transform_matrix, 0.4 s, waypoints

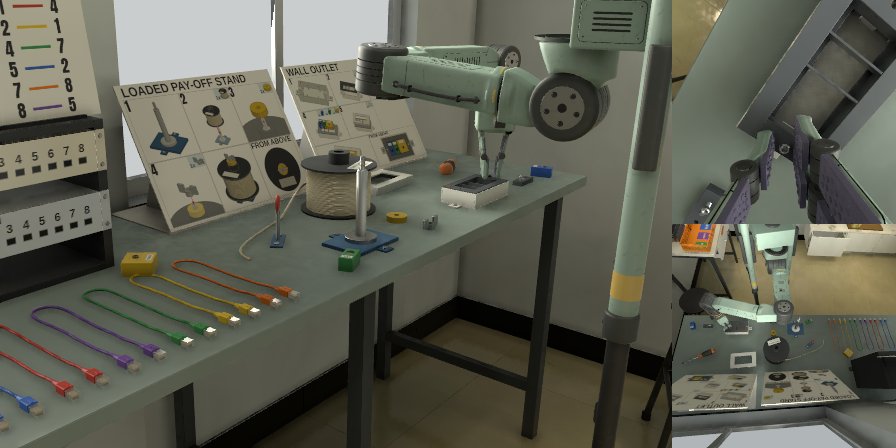R 424 -400 57, 0 0 -100, 94 33 0, 16. Base. Camera 94 1282 464, 37 -88 -31, -92 -39 1
matrix: -0.329 0.944 -0.001 0.424 0.944 0.329 -0.001 -0.400 0.000 -0.001 -1.000 0.057; gripper: 0.016
base: 0.000 0.000 0.000

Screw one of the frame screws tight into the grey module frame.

matrix: -0.966 0.259 0.000 0.420 0.259 0.966 -0.001 -0.404 0.000 0.000 -1.000 0.056
